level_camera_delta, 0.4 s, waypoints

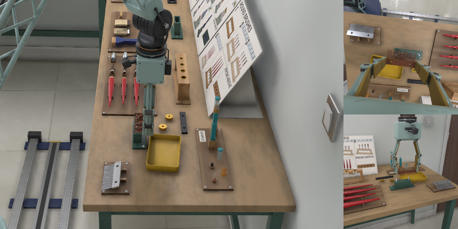R -22 1037 1465, -1 100 1, -1 -1 100, 109. Base. Camera 1136, 3 57 82, 100 -5 0

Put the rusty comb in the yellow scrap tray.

R560520446499505499489 B500500500
